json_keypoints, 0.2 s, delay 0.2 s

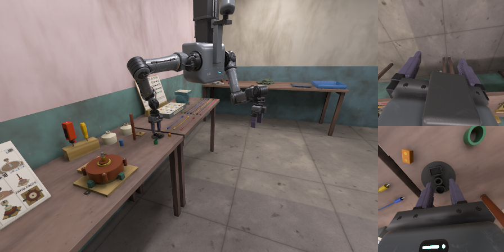R -131 -414 850, 0 0 -100, 6 -100 0, 40. L 461 -44 949, 0 0 -100, 7 -100 0, 94. Base. Camera 890 -1097 1374, -65 66 -38, 72 70 -3
{"right": {"points": [-131.1, -413.6, 970.5, -132.8, -383.9, 850.4, -129.1, -443.8, 850.6]}, "left": {"points": [460.8, -44.2, 1068.7, 465.2, -101.1, 948.7, 457.3, 12.6, 948.7]}, "base": [0.0, 0.0, 0.000]}

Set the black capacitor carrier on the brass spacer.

{"right": {"points": [-130.1, -409.1, 959.1, -132.4, -379.5, 839.0, -127.6, -439.3, 839.2]}, "left": {"points": [460.7, -44.2, 1068.7, 465.1, -101.2, 948.8, 457.3, 12.6, 948.7]}}
